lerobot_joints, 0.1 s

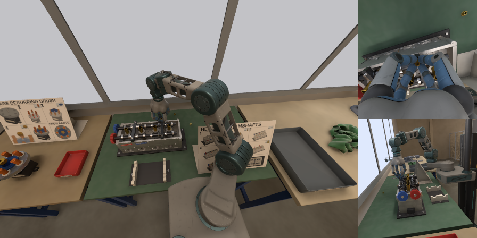R joints 31 -74 30 79 0 71 -166, 531 214 176, 0 0 -100, -88 -47 0, 11, tips 0 -15 157, 15 0 157, 0 15 158, -15 0 158. Torso joints 574. Base. Head -6 49. Camera 18 155 743, 66 -7 -75, -10 -99 0
{"j1.pos": 31.4, "j2.pos": -73.6, "j3.pos": 29.9, "j4.pos": 78.8, "j5.pos": -0.4, "j6.pos": 71.1, "j7.pos": -165.5, "grip.pos": 7, "thumb_x.pos": 0.0, "thumb_y.pos": -15.1, "thumb_z.pos": 157.5, "index_x.pos": 15.2, "index_y.pos": 0.0, "index_z.pos": 157.5, "middle_x.pos": 0.0, "middle_y.pos": 15.0, "middle_z.pos": 158.0, "ring_x.pos": -15.4, "ring_y.pos": 0.0, "ring_z.pos": 158.3, "t1.pos": 573.9, "forward.pos": 0.0, "left.pos": 0.0, "turn_left.pos": 0.0, "pan.pos": -5.8, "tilt.pos": 48.7}

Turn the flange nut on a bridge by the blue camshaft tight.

{"j1.pos": 30.5, "j2.pos": -72.7, "j3.pos": 29.3, "j4.pos": 79.8, "j5.pos": -0.1, "j6.pos": 70.7, "j7.pos": -148.8, "grip.pos": 0, "thumb_x.pos": 0.0, "thumb_y.pos": 8.8, "thumb_z.pos": 141.9, "index_x.pos": -22.1, "index_y.pos": 0.0, "index_z.pos": 130.4, "middle_x.pos": 0.0, "middle_y.pos": -20.9, "middle_z.pos": 130.8, "ring_x.pos": 20.9, "ring_y.pos": 0.0, "ring_z.pos": 130.6, "t1.pos": 573.9, "forward.pos": 0.0, "left.pos": 0.0, "turn_left.pos": 0.0, "pan.pos": -6.0, "tilt.pos": 48.7}
